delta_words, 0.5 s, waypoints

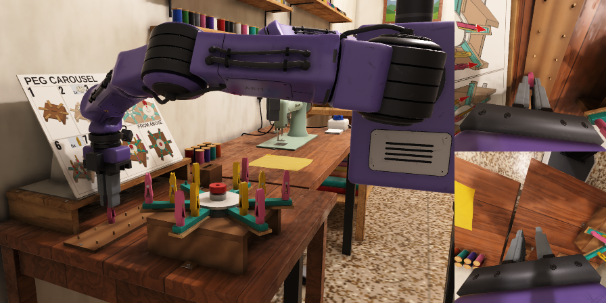R 127 130 1092, 0 100 0, 7 0 -100, 24. L -263 285 832, 0 100 0, 89 0 -45, 11. Base. Camera 346, 0 21 98, 100 1 0

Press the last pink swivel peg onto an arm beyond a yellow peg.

R right 0 L right 1 up 30 tipaway 0 close 11 B500500500
